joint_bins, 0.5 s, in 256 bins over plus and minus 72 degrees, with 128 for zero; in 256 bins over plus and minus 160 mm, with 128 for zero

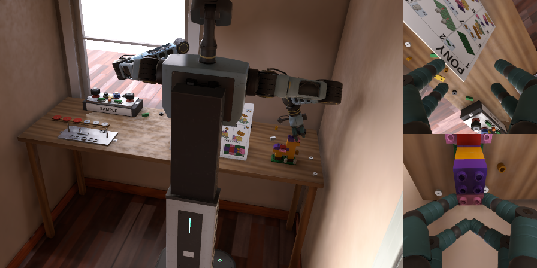R joints 68 76 -99 106 57 -74 40, 400 -444 957, 2 -35 -94, 100 2 2, 24, tips 19 -20 129, 19 21 130, -19 5 125, -19 -5 125. L joints 63 49 -58 111 76 -105 16, 448 199 1127, 1 0 -100, -78 63 -1, 62, tips 18 39 131, 19 -39 131, -19 -38 131, -19 38 131. Torso joints 862. Base. Camera -1312 -224 1904, 85 14 -50, 19 -98 5

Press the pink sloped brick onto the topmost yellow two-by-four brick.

127 126 128 125 128 130 128 22 128 128 128 128 128 129 128 128 128 128 128 128 128 127 128 127 128 128 128 140 128 128 128 128 128 128 128 128 128 128 128 128 128 128 128 128
